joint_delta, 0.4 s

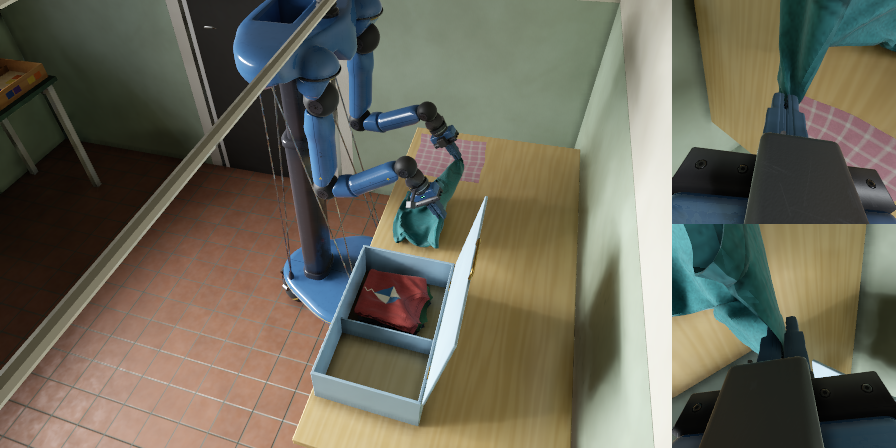R joints -3 -8 130 -2 -87 -88, 488 -203 202, 59 0 -81, 81 0 59, 7. L joints -11 -11 130 -7 -84 -80, 471 163 184, 59 0 -81, -81 0 -59, 2. Torso joints 722. Base. Camera 683 -1527 1469, -29 65 -70, 93 35 -7

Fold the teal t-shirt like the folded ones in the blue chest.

R501527467500496499499 L509526472508493492498 B500500500
